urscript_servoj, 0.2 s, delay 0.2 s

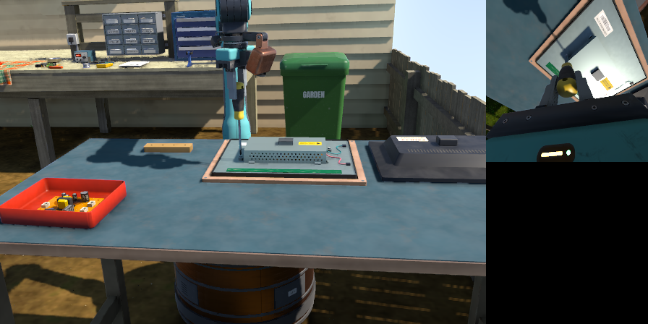R joints -9 -16 104 0 91 -51, 489 69 1056, 0 1 -100, -87 50 0, 31. Base. Camera 1706 240 1296, -93 -12 -33, -12 99 -4
servoj([-0.1575, -0.2721, 1.8236, 0.0062, 1.5857, -0.8896])
rq_move(184)
set_base([0.000, 0.000, 0.0000])

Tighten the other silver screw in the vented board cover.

servoj([-0.1570, -0.2658, 1.8191, 0.0056, 1.5910, -1.8850])
rq_move(255)
